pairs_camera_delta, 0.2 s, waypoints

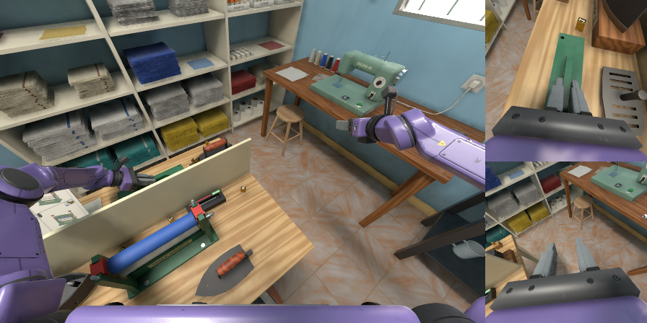R 349 -125 597, -9 -26 96, 99 -9 7, 38. L -418 84 807, 60 13 79, 56 64 -53, 16. Base. Head 0 50. Camera 704, 0 -64 -77

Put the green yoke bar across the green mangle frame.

R: position x=+0 y=+0 z=+0 | L: position x=+0 y=-10 z=-10 rotation rx=+0.0 ry=+0.0 rz=+0.0 grip=-15 | base forward=+0 left=+0 turn_left=+0.0
